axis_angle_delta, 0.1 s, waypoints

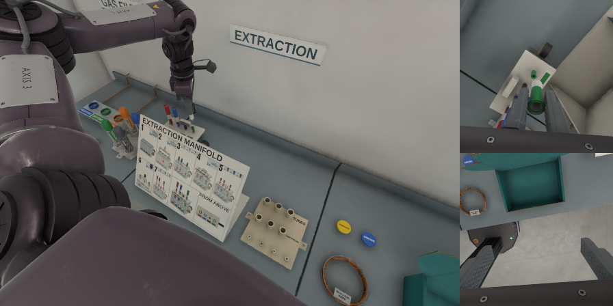R 351 -484 478, 0 0 -100, 0 -100 0, 110. L 488 489 263, 0 0 -100, -79 -62 0, 19. Base. Head 36 52. Camera 115 45 726, 50 36 -79, 59 -81 0

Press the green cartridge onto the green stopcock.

right position: 0.0 0.0 0.0
left position: 0.1 0.7 -1.3; rotation: 0.58 -0.43 0.69 0.7; gripper: 0.0
base: 0.0 -0.1 0.0
head: -0.1 0.0
